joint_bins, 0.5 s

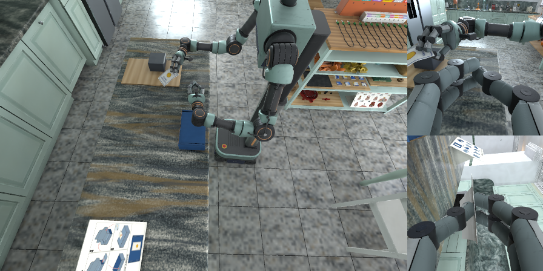R joints 21 -5 71 83 -79 -86, 568 33 1100, 17 98 -4, 4 3 100, 0, tips 0 -8 145, 12 5 146, -12 5 146. L joints -7 33 105 115 -72 7, 427 151 1130, 19 -98 -10, -98 -19 -2, 0, tips 0 5 145, 12 -3 146, -12 -3 146. Torso joints 871. Base. Camera 343 857 1910, 1 -45 -89, -100 -9 3

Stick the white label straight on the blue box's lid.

128 128 127 129 128 128 0 128 128 128 128 128 128 128 128 128 128 127 128 127 128 129 0 128 128 128 128 128 128 128 128 128 128 97 217 104
